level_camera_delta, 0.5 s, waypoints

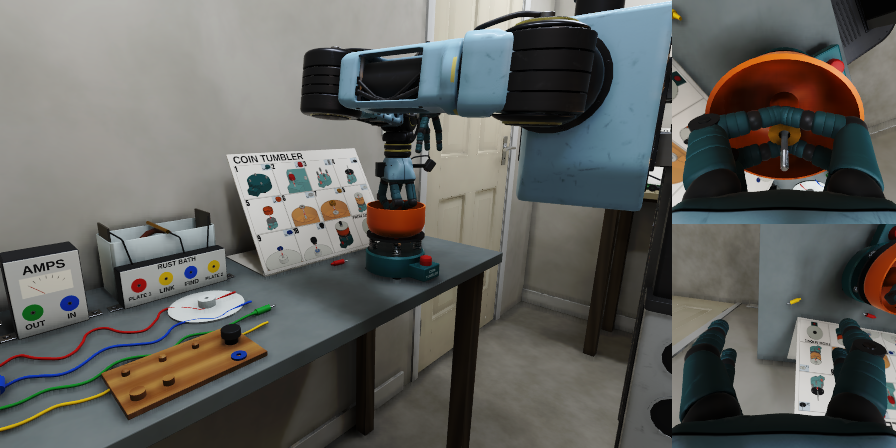R 239 49 1101, 0 100 0, -62 0 -79, 112, tips 19 -66 131, 19 66 131, -19 66 131, -19 -66 131. L 136 193 881, 0 100 1, 24 0 -97, 0, tips 19 1 106, 19 -6 106, -19 -1 107, -19 8 108. Base. Camera 321, 0 23 97, 100 1 0

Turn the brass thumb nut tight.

R500500500500500500500 L500501499500524501520t500517503i500485503m500479503r500513501 B500500500
